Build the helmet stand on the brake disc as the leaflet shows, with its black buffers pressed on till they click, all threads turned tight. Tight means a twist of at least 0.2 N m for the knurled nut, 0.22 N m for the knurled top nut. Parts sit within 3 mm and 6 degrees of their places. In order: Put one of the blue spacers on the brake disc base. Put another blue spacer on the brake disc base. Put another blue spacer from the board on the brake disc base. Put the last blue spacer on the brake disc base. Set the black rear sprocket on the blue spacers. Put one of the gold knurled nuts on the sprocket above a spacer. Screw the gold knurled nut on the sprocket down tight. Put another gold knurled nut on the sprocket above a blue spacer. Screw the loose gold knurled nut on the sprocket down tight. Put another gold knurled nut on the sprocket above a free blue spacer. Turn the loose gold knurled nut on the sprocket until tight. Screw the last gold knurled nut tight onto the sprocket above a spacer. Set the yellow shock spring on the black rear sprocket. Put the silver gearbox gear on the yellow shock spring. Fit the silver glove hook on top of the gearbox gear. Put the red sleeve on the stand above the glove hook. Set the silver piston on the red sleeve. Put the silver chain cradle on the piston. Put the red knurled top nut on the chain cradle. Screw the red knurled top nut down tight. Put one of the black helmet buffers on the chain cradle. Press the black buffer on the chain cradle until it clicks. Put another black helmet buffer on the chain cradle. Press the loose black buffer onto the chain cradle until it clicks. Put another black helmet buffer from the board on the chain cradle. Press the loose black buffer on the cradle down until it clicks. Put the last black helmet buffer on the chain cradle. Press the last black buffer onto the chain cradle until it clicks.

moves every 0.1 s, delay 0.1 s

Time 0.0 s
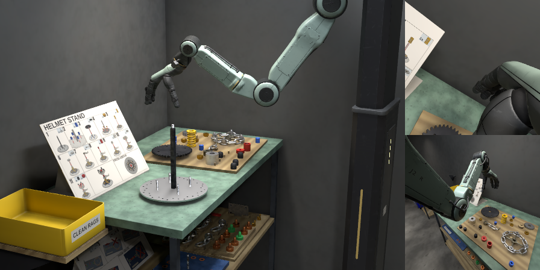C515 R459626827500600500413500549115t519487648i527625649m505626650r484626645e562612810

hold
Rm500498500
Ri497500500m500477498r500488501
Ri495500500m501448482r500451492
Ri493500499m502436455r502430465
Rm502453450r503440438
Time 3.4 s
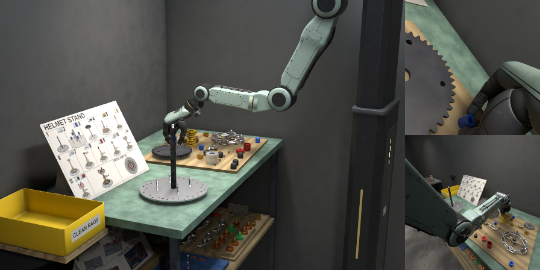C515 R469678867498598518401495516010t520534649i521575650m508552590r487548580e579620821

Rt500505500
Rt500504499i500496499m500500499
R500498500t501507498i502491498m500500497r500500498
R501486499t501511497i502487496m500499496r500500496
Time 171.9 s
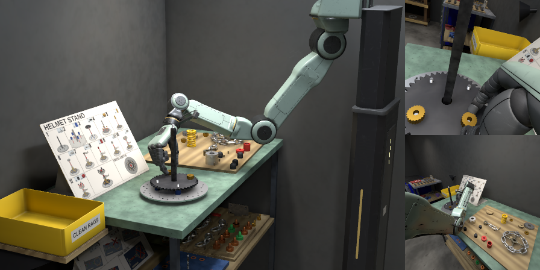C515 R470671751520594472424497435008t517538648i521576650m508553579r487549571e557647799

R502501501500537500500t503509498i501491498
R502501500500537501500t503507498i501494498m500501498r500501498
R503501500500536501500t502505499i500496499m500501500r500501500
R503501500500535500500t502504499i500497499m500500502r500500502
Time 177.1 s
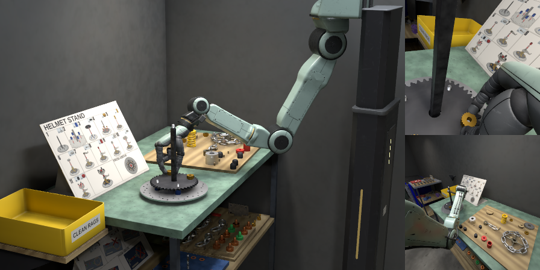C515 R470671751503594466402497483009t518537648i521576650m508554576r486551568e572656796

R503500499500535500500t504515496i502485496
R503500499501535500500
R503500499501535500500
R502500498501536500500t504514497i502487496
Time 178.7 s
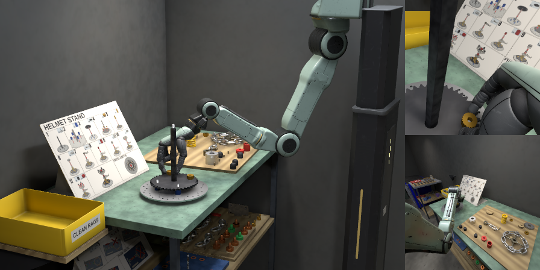C515 R471671751497594467400497500013t519534648i521579650m508554575r486552567e578658793

R497500500499463500500t498499500
R497500499499462500500m500499502r500499502
R497500499499462500500t500499501m500499503
R497500499500463500500r500499502
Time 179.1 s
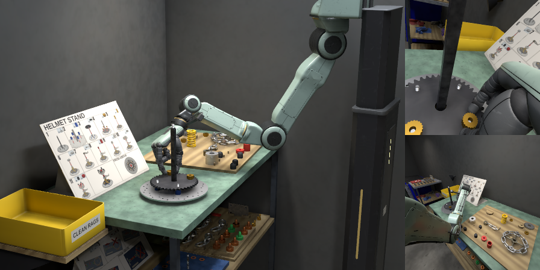C515 R470671751515594469415497447014t518533648i521579650m508553576r486551568e566652798

R498500499500464500500t499500501
R498500498499467500500
R498500498499469500500
R499501499500472500500
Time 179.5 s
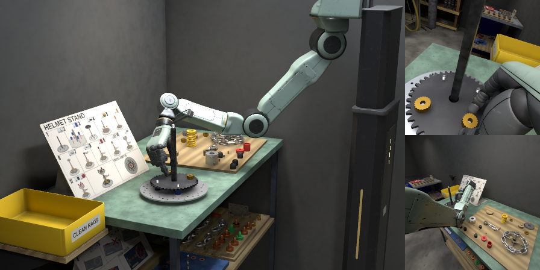C515 R470671750528594481452496412014t520533649i521579650m508553578r486550569e549640798

R499501499500475500500
R499501498500477500500
R499500498500479500500t499500500i500499500m499499512r500498510
R500499499500485500500t501503499i500498499
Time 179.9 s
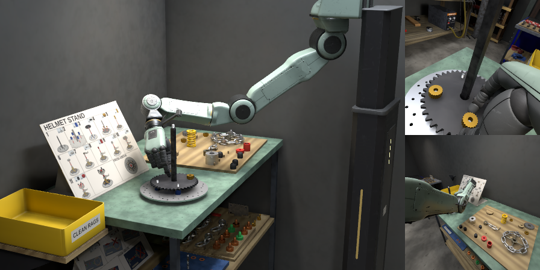C515 R470672750534594493488497401013t518533649i521579650m508553578r486550570e536626795

R500499499500493500500t502510498i501491498m500500507r500499506
R500499500500504500500t502519495i502483495m500501497r500501498
R500499501500515500500t503526492i503477492m500500496r500500496
R501499502499520501500m500500496
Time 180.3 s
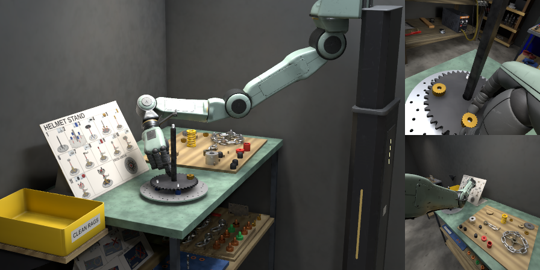C515 R470671750534594494492497400010t518535649i521575649m508552586r486549576e532620794

R501499502499522500500t505525492i503479493m500500496r500500497
R502500502499525500500t506522493i503480493r500500497
R502501502499528500500t507519494i503482494m500500496r500501497
R502501502499530500500t507516496i503484495m500500496r500501497
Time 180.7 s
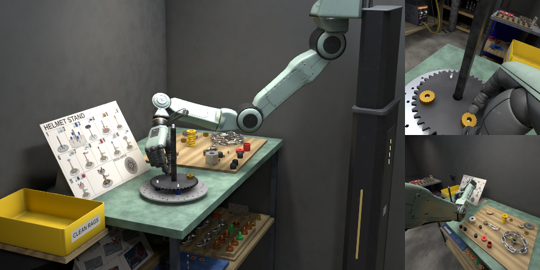C515 R470671751529594483458497410007t516538648i521576650m508552582r486549573e544635797

R502501501499533500500t506515496i502485495r500501497
R503501501499536500500t505514497i502486496m500501497r500501497
R504501501499537500500
R503501500500538500500t504513496i502487496m500501498r500501498
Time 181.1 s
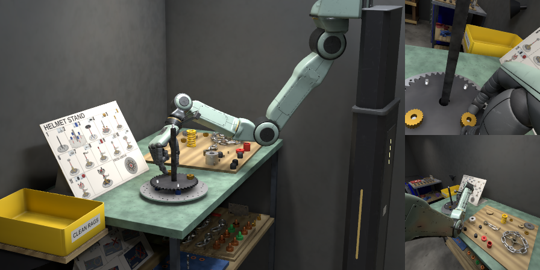C515 R470671751517594470419496442008t518538648i521576650m508553577r486550569e560648798

R503501500500537500500t504512497i502487496r500501499
R503501499500537501500t504509497i501490497r500501499
R503500499500536501500t504509498
R503500499500535501500
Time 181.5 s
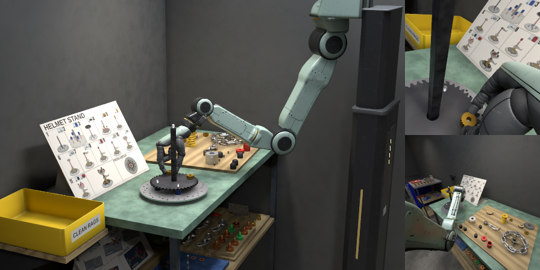C515 R471671751499594466400497494009t518537648i521576650m508554576r486551567e575657795

R502500498500535500500t504511497i502487496
R502500498500535500500t503513497i502486496
R502500498501535500500t503514497
R502500497501537500500i502485496
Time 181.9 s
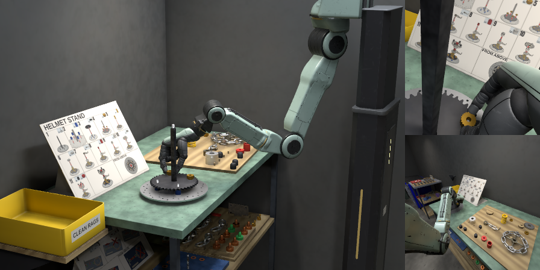C515 R471671751482594470410497544009t518537648i521576650m508554576r486552567e581659790

R501500497501534501500i502486496
R500500499501519501500t504512497i502488497
R500500500501506500500t504509497i501490497
Rt504506498i501493498
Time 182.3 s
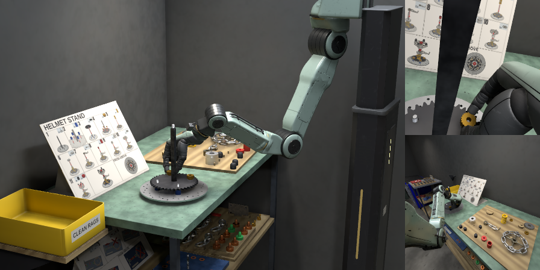C515 R472671751472594479433497574009t518537648i521576650m508554576r486552567e579656782

R499500500t503505499i501494499
Rt503507499i501494498m500500501r500500501
Rt502509498i501492498
R499500500500502500500t501504499i500496499
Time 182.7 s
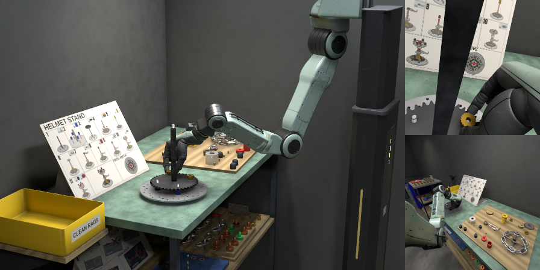C515 R472671751472594480433496574009t519536649i521576650m508554576r486552568e578656782

R499500500500503500500t500499500i500499500m500500499r500500499
R499501500500492500500i500501500r500500499
R498501501500475500500t501499500
R498501503500466500500t500499500i500501500
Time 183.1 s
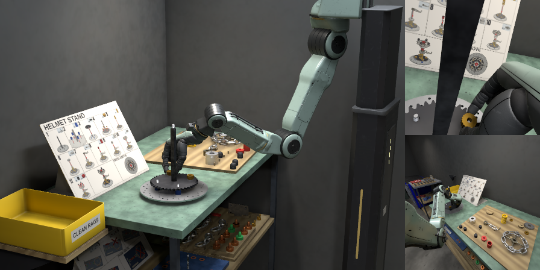C515 R471671751475594477427497568011t519535649i521577650m508554576r486552567e579656782

R498501503500465501500t500498500i500501500
R498501502500465501500
R498501501500465500500t499499500
R497501501499465500500
